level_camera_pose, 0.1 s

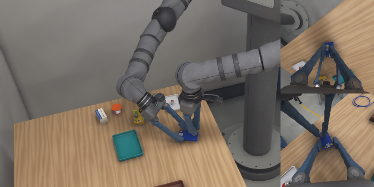R -5 1256 1151, 68 64 -36, -47 0 -88, 41. L 39 1235 1148, 0 100 0, -50 0 -87, 9. Camera 1277, -8 67 74, 99 12 0
R499814538568564464453500412041 L510809537500600500450500413009

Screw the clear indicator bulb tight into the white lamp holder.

R499814538568564464452501412030 L510809537500600500409500458007
